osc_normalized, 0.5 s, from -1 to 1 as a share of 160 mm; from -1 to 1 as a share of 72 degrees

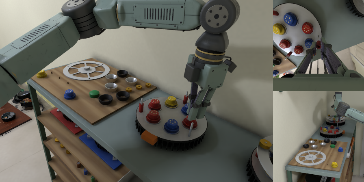R 644 -330 136, 0 0 -100, -50 -87 0, 12. Base. Camera 208 -468 433, 68 53 -50, 64 -76 7

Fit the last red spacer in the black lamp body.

[0.036, -0.014, -0.114, 0.000, 0.000, 0.000, 0.84, 0.000, 0.000, 0.000]
